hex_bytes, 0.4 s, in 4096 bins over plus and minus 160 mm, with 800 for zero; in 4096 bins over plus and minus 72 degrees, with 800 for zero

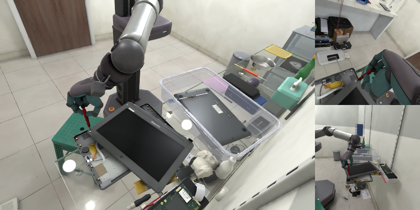R -170 405 346, -6 99 -12, -98 -3 19, 1, tips 18 35 106, 19 55 108, 7 45 63, -11 44 56, -22 42 51. Camera 503, 8 70 71, 99 -12 0

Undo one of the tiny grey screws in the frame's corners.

80180881B800800800FFF800800800800800800800800800800800800800800800
